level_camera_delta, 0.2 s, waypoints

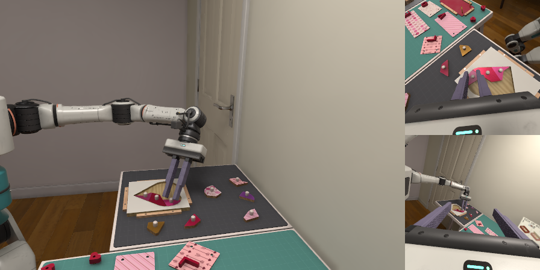R -467 116 334, 73 7 68, 67 -27 -69, 128. L -81 397 703, -24 81 -53, -91 -1 41, 23. Base. Camera 435, 1 28 96, 100 -3 0

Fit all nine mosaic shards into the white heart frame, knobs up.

R499500501 L506481499499489500500 B500500500
